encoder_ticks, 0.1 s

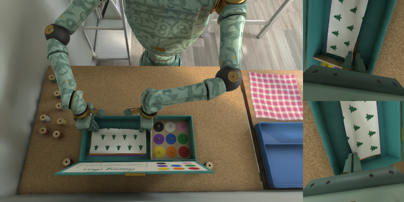R joints 75 37 -73 76 -128 78 -91, 628 -201 32, 25 26 -93, 93 22 31, 3. L joints 83 14 -89 82 -147 83 -31, 580 2 35, 34 -15 -93, -93 -21 -31, 11. Torso joints 276. Base. Camera 757 63 842, -37 -5 -93, -21 98 3
2905,2465,1222,2914,591,2938,1011,3,2988,2206,1040,2982,380,2993,1696,11,276,0,0,2048

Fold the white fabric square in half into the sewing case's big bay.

2909,2468,1215,2918,592,2951,1010,16,2986,2209,1044,2986,389,2996,1694,16,276,0,0,2048
